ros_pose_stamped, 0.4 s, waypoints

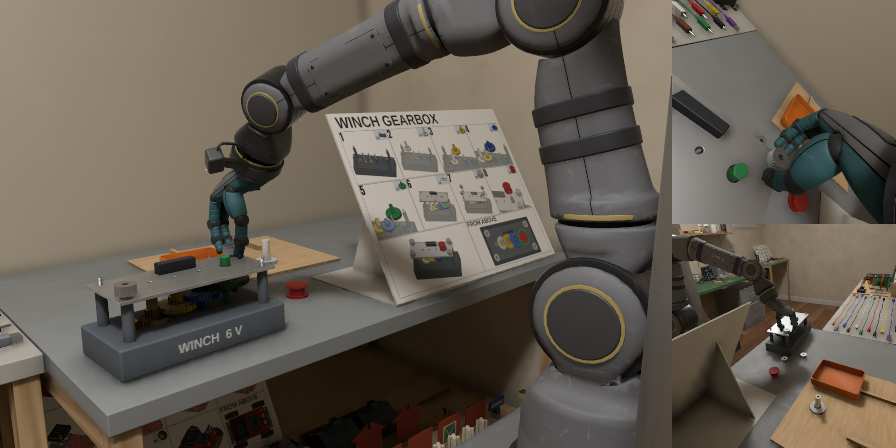R 509 95 98, -2 0 -100, 99 -10 -2, 27, tips 13 21 104, 20 60 105, 5 59 105. Base. Camera -160 508 290, 73 -65 -20, -67 -75 -1
pose: {position: {x: 0.5092, y: 0.0952, z: 0.0980}, orientation: {x: -0.741, y: -0.671, z: 0.004, w: 0.007}}
gripper: {position: 0.0267}
thumb: {thumb_x: 0.0129, thumb_y: 0.0206, thumb_z: 0.1036}
index: {index_x: 0.0197, index_y: 0.0605, index_z: 0.1053}
middle: {middle_x: 0.0049, middle_y: 0.0593, middle_z: 0.1047}
base: {forward: 0.0000, left: 0.0000, turn_left: 0.000}

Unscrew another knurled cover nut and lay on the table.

pose: {position: {x: 0.5117, y: 0.0944, z: 0.0992}, orientation: {x: -0.960, y: -0.279, z: -0.001, w: 0.001}}
gripper: {position: 0.0196}
thumb: {thumb_x: 0.0129, thumb_y: 0.0264, thumb_z: 0.1033}
index: {index_x: 0.0201, index_y: 0.0568, index_z: 0.1049}
middle: {middle_x: 0.0049, middle_y: 0.0560, middle_z: 0.1046}
base: {forward: -0.0001, left: 0.0000, turn_left: 0.000}
